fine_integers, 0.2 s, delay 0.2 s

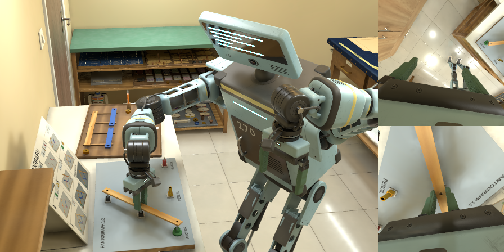R 580 -53 73, 1 0 -100, 95 32 1, 23. L 452 418 389, 0 0 -100, 0 -100 0, 110. Base. Camera 1245 1063 1067, -54 -70 -47, -79 61 1
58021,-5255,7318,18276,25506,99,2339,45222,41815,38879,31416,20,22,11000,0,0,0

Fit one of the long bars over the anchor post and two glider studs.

57986,-5286,6693,18274,25505,92,1486,45228,41811,38877,31416,20,22,11000,1,1,1
